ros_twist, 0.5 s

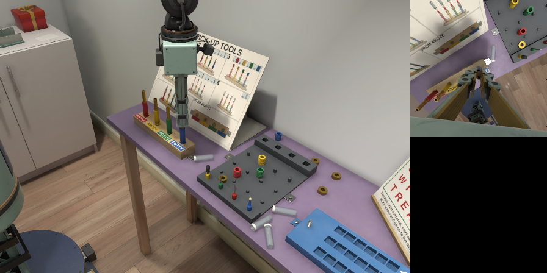R 560 -330 114, 0 0 -100, -61 -79 0, 9. Camera 74 -961 637, 54 59 -59, 74 -67 1

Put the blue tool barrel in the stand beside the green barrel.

twist: {linear: {x: 0.000, y: 0.000, z: -0.002}, angular: {x: 0.00, y: 0.00, z: 0.00}}
gripper: {position: 0.021}
